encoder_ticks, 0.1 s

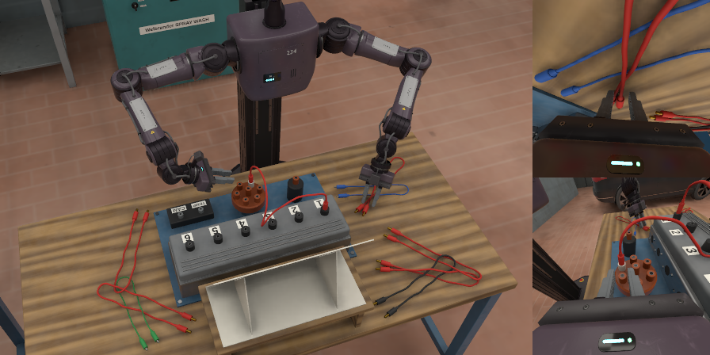R joints 48 87 -58 102 -57 57 -154, 409 -275 150, 0 90 -44, 100 0 0, 23. L joints 69 58 -84 100 -49 -10 81, 553 189 11, 36 -34 -87, 68 73 0, 27. Torso joints 679. Base. Camera 1624 -562 1590, -62 21 -76, 32 95 1
2591,3042,1393,3208,1399,2701,301,23,2833,2710,1090,3186,1486,1939,2968,27,679,0,0,2048

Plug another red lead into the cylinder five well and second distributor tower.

2591,3041,1393,3208,1398,2701,301,23,2837,2703,1081,3176,1493,1939,2967,27,679,0,0,2048
